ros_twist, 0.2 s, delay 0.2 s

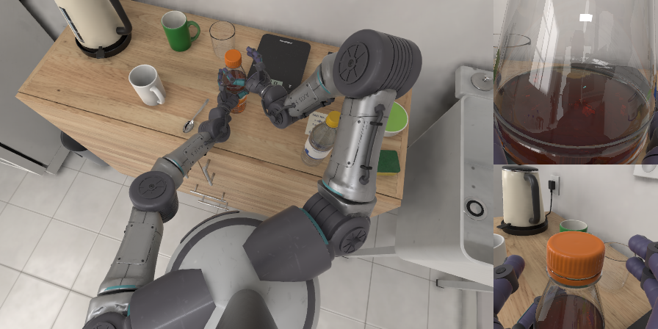R 430 -216 203, 98 18 0, 18 -97 16, 62, tips 0 -37 96, 8 36 97, -8 36 97. L 459 -225 109, 68 -73 0, -73 -68 0, 83, tips 0 50 96, 8 -49 97, -8 -49 97. Camera 30 -27 678, 32 -17 -93, -47 -88 0

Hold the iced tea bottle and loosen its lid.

right_twist: {linear: {x: 0.000, y: 0.000, z: 0.000}, angular: {x: 0.00, y: 0.00, z: 0.00}}
right_gripper: {position: 0.062}
right_thumb: {thumb_x: 0.000, thumb_y: 0.000, thumb_z: 0.000}
right_index: {index_x: 0.000, index_y: 0.000, index_z: 0.000}
right_middle: {middle_x: 0.000, middle_y: 0.000, middle_z: 0.000}
left_twist: {linear: {x: 0.001, y: 0.003, z: 0.002}, angular: {x: 0.00, y: 0.00, z: 0.00}}
left_gripper: {position: 0.076}
left_thumb: {thumb_x: 0.000, thumb_y: -0.016, thumb_z: 0.001}
left_index: {index_x: 0.000, index_y: 0.016, index_z: 0.001}
left_middle: {middle_x: 0.000, middle_y: 0.000, middle_z: 0.000}
